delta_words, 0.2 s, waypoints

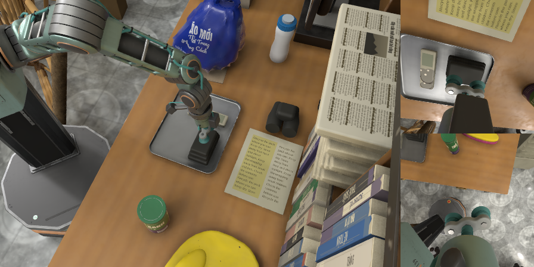R -512 586 193, 30 95 2, 7 0 -100, 40. L 4 877 492, 16 98 -9, -40 -2 -92, 40. Camera 989, -2 87 49, 100 2 0

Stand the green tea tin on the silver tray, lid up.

R up 37 tipaway 0 L up 35 tipaway 0
